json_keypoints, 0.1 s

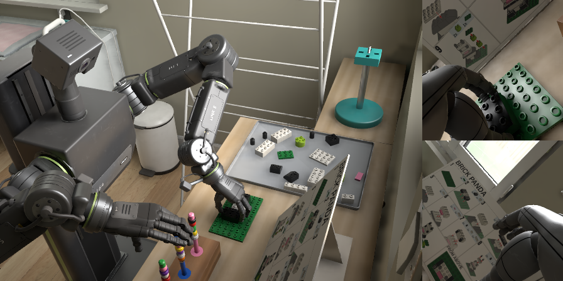R 470 -281 286, 31 14 -94, 85 40 34, 81, tips 13 -10 103, 18 89 104, 3 90 105, -11 90 102, -24 88 86. L 464 29 24, -1 1 -100, -100 3 1, 49, tips 12 -9 104, 20 -70 106, 5 -70 105, -9 -37 47, -19 -35 43. Base. Camera 771 -652 854, -36 70 -61, 91 40 -8
{"right": {"points": [433.2, -298.3, 398.6, 427.6, -300.9, 268.6, 513.3, -261.1, 303.1], "thumb": [12.5, -10.4, 103.3], "index": [17.7, 89.0, 104.3], "middle": [3.3, 89.6, 105.3], "ring": [-10.5, 89.9, 102.2], "little": [-23.7, 87.8, 85.8]}, "left": {"points": [465.8, 27.8, 144.0, 429.8, 30.2, 24.5, 498.4, 28.4, 23.5], "thumb": [11.6, -9.1, 104.1], "index": [19.7, -70.2, 105.7], "middle": [5.3, -70.4, 104.8], "ring": [-8.7, -36.5, 46.8], "little": [-18.6, -34.8, 43.2]}, "base": [0.0, 0.0, 0.000]}

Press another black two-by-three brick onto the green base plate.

{"right": {"points": [433.7, -298.3, 398.3, 428.0, -300.9, 268.3, 513.7, -261.1, 302.7]}, "left": {"points": [471.1, 33.5, 163.4, 428.5, 36.1, 44.0, 510.0, 34.0, 42.8], "thumb": [12.6, -3.7, 104.1], "index": [19.8, -77.1, 104.7], "middle": [5.3, -77.1, 104.8], "ring": [-8.6, -34.9, 51.0], "little": [-17.6, -32.8, 46.8]}, "base": [-0.2, 0.1, 0.000]}
